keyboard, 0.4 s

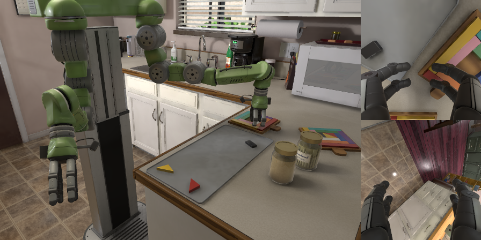R -287 427 490, 15 79 -60, 33 -61 -72, 126, tips 18 -74 147, 18 74 147, -18 74 147, -18 -74 147. L 361 504 1082, 0 100 0, 13 0 99, 38, tips 18 27 131, 18 -27 131, -18 -27 131, -18 26 131. Base. Camera 1517, 0 41 91, 100 0 0

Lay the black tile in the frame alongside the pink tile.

L> a15 s34 e17
